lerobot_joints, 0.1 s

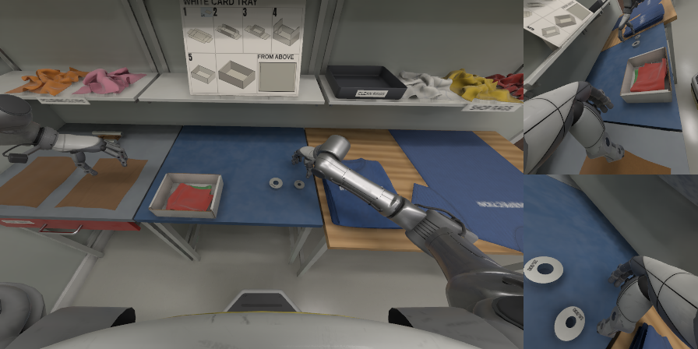R joints 33 41 -43 107 33 -66 31, 657 -176 41, 2 1 -100, 91 42 2, 77, tips 11 4 134, 25 97 136, 7 97 135, -11 97 132. L joints 59 97 -73 94 135 -50 -62, 545 542 172, 0 0 -100, -58 82 0, 75, tips 11 -6 134, 25 -96 135, 7 -97 135, -11 -97 132. Torso joints 716. Base. Head 0 50. Camera 132 2 630, 64 0 -77, 0 -100 0
{"right_j1.pos": 32.7, "right_j2.pos": 40.6, "right_j3.pos": -42.8, "right_j4.pos": 107.2, "right_j5.pos": 33.1, "right_j6.pos": -65.8, "right_j7.pos": 31.5, "right_grip.pos": 74, "right_thumb_x.pos": 10.9, "right_thumb_y.pos": 3.7, "right_thumb_z.pos": 133.8, "right_index_x.pos": 25.0, "right_index_y.pos": 96.9, "right_index_z.pos": 135.5, "right_middle_x.pos": 6.8, "right_middle_y.pos": 97.0, "right_middle_z.pos": 135.3, "right_ring_x.pos": -11.3, "right_ring_y.pos": 97.3, "right_ring_z.pos": 131.7, "left_j1.pos": 58.7, "left_j2.pos": 97.4, "left_j3.pos": -73.1, "left_j4.pos": 94.4, "left_j5.pos": 134.8, "left_j6.pos": -50.0, "left_j7.pos": -62.2, "left_grip.pos": 72, "left_thumb_x.pos": 11.2, "left_thumb_y.pos": -5.6, "left_thumb_z.pos": 133.6, "left_index_x.pos": 24.6, "left_index_y.pos": -96.1, "left_index_z.pos": 135.1, "left_middle_x.pos": 6.5, "left_middle_y.pos": -96.7, "left_middle_z.pos": 135.4, "left_ring_x.pos": -11.2, "left_ring_y.pos": -97.4, "left_ring_z.pos": 131.5, "t1.pos": 715.6, "forward.pos": 0.0, "left.pos": 0.0, "turn_left.pos": 0.0, "pan.pos": 0.1, "tilt.pos": 50.0}

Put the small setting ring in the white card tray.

{"right_j1.pos": 30.6, "right_j2.pos": 41.3, "right_j3.pos": -42.8, "right_j4.pos": 111.8, "right_j5.pos": 31.4, "right_j6.pos": -67.9, "right_j7.pos": 33.4, "right_grip.pos": 75, "right_thumb_x.pos": 10.8, "right_thumb_y.pos": 3.6, "right_thumb_z.pos": 133.6, "right_index_x.pos": 25.0, "right_index_y.pos": 97.4, "right_index_z.pos": 135.5, "right_middle_x.pos": 6.7, "right_middle_y.pos": 97.5, "right_middle_z.pos": 135.3, "right_ring_x.pos": -11.2, "right_ring_y.pos": 97.7, "right_ring_z.pos": 131.7, "left_j1.pos": 58.7, "left_j2.pos": 97.4, "left_j3.pos": -73.1, "left_j4.pos": 94.4, "left_j5.pos": 134.7, "left_j6.pos": -50.0, "left_j7.pos": -62.1, "left_grip.pos": 72, "left_thumb_x.pos": 11.1, "left_thumb_y.pos": -5.5, "left_thumb_z.pos": 133.6, "left_index_x.pos": 24.6, "left_index_y.pos": -96.2, "left_index_z.pos": 135.1, "left_middle_x.pos": 6.6, "left_middle_y.pos": -96.6, "left_middle_z.pos": 135.4, "left_ring_x.pos": -11.2, "left_ring_y.pos": -97.2, "left_ring_z.pos": 131.5, "t1.pos": 715.6, "forward.pos": 0.0, "left.pos": -0.3, "turn_left.pos": 0.0, "pan.pos": 0.1, "tilt.pos": 50.0}
